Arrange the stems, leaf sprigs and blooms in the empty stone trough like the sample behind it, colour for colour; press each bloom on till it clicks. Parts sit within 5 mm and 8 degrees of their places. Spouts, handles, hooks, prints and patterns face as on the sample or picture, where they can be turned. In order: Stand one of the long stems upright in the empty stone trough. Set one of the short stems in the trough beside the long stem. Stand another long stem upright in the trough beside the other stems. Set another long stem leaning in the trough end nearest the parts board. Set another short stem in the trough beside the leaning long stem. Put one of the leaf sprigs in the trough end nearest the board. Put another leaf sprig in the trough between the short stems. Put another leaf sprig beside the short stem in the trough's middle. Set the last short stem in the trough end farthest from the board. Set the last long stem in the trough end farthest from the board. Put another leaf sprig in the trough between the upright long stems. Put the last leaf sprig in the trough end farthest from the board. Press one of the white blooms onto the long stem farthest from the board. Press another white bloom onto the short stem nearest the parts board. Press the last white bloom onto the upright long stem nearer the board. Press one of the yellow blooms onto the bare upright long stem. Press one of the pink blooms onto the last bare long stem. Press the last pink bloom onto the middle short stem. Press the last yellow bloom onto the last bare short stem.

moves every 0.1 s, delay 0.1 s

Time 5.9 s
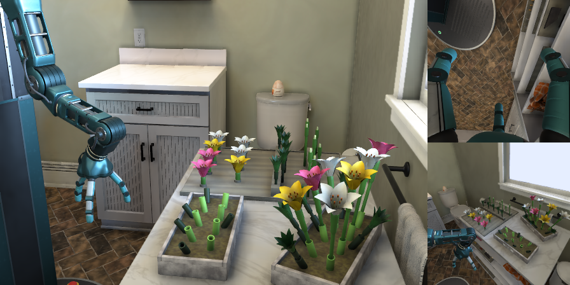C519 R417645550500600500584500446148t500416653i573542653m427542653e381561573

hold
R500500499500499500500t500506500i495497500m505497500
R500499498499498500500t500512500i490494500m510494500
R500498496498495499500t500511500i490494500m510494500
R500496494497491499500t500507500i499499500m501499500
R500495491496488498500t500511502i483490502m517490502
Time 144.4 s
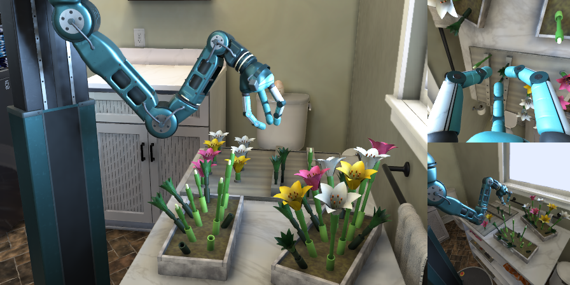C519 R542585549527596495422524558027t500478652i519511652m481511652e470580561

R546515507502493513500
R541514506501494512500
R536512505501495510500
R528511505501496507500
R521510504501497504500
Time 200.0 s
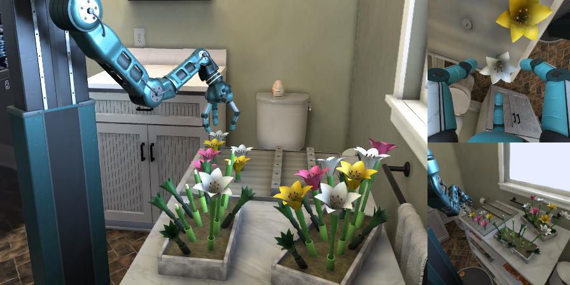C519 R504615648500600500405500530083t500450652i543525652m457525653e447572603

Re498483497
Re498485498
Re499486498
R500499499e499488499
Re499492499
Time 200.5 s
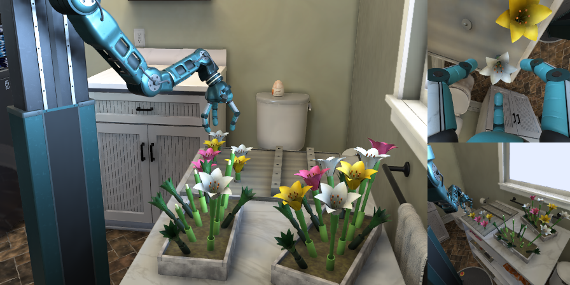C519 R504615648500600500405500530083t500450652i543525652m457525653e446564602

hold
hold
hold
hold
R500503501
R499508501
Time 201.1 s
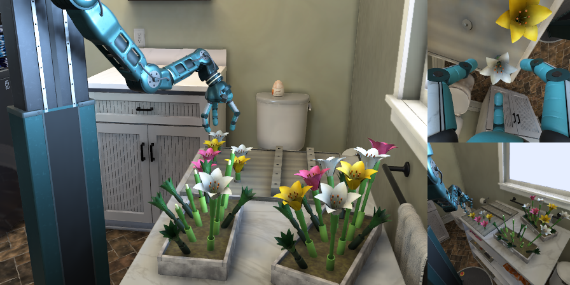C519 R504615648500600500405500530083t500450652i543525652m457525653e446563602

R499516501
R499523501
R500527501
R500528500500501500500t500503500i498499500m502499500
R500525500t500508500i493496500m507496500
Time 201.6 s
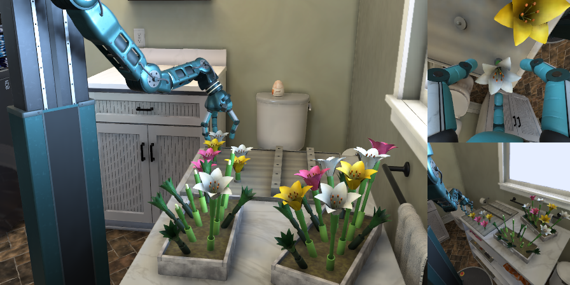C519 R504626649500600500405500530083t500450652i543525652m457525653e446562603

R500520500t500512500i490494500m510494500
R500514500t500512500i490494500m510494500
R500509500t500512500i490494500m511494500
R500504500t500512500i490494500m511494500
Rt500512500i490494500m511494500
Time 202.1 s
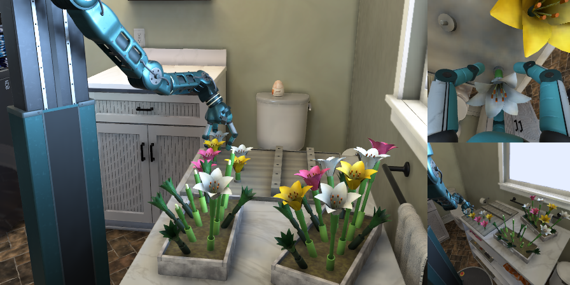C519 R504635649500600500405500531050t500468653i530517652m471517653e447561604

Rt500512500i490494500m511494500
Rt500505500i496497500m505497500
Rt500505500i495497500m505497500
Rt500505500i496497500m505497500
Rt500505500i495497500m505497500
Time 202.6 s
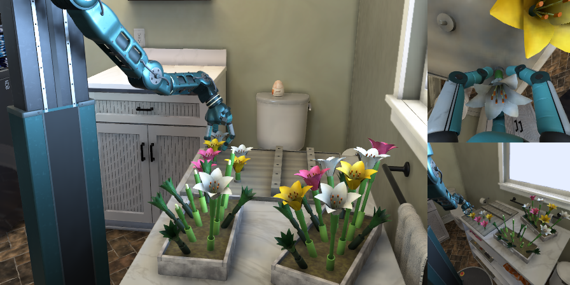C519 R504635649500600500405500531024t500481653i519511653m482510653e447561604

Rt500505500i495497500m506497500
Rt500505500i495497500m505497500
Rt500505500i495497500m506497500
Rt500500499i495497499m502499499
Rt500516491i481489488m520489487
